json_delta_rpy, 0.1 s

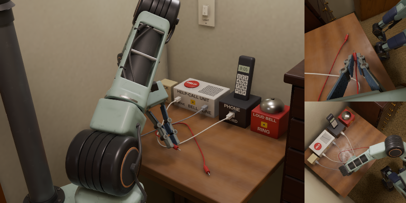R 335 318 65, 13 -60 -79, -98 -22 0, 11. Camera -122 -553 707, 37 81 -46, 89 -45 -7

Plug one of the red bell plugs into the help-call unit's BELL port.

{"arm": {"position": {"x": 3.8, "y": 6.8, "z": 6.8}, "rotation": {"roll": 0.1, "pitch": 0.1, "yaw": 4.1}, "grip": 0.00}}
